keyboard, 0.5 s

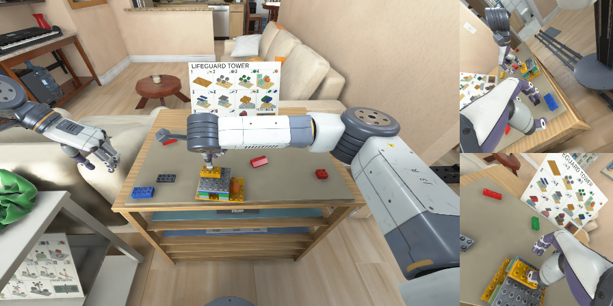R -59 415 383, 0 100 0, 8 0 100, 38, tips 14 20 124, 23 73 126, 7 73 125, -10 40 66, -22 39 59. L -352 357 308, 0 100 0, -100 0 0, 43, tips 15 -18 124, 24 -76 126, 7 -76 125, -10 -41 66, -21 -40 59. Base. Head 0 45. Camera 521, 0 71 71, 100 0 0

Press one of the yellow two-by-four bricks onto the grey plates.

R> a1 f17 thumb 1 -1 0 L> x1
